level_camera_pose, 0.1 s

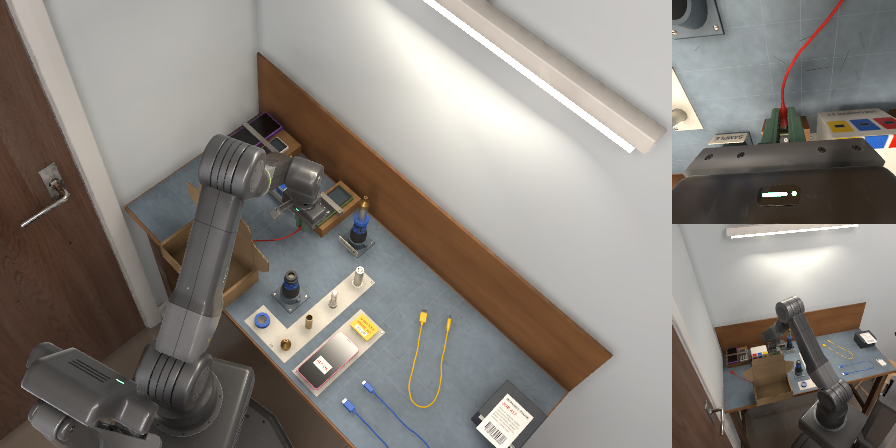R 26 1587 910, 0 100 0, -70 0 71, 10. Base. Camera 1644, 6 86 50, 100 -7 0
R506897478500600500430500571010 B500500500

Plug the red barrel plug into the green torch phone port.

R508897479500600500430500571000
